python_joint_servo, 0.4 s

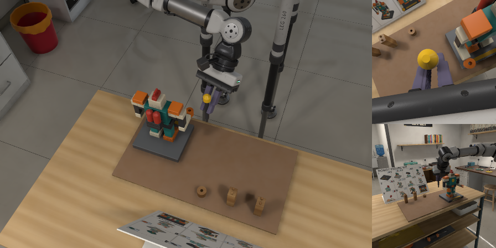R joints 54 110 -75 131 -101 89 94, 690 65 208, 56 -14 -82, -24 -97 -1, 11. Torso joints 640. Base. Camera 1264 283 1025, -51 -26 -82, -39 92 -5
arm.servo_j([0.947, 1.917, -1.315, 2.287, -1.758, 1.559, 1.640])
arm.gripper.move(0.011)
torso.move(0.640)
base.move(0.000, 0.000, 0.000)

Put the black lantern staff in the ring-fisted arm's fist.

arm.servo_j([1.186, 1.858, -1.239, 2.403, -1.743, 1.536, 1.525])
arm.gripper.move(0.000)
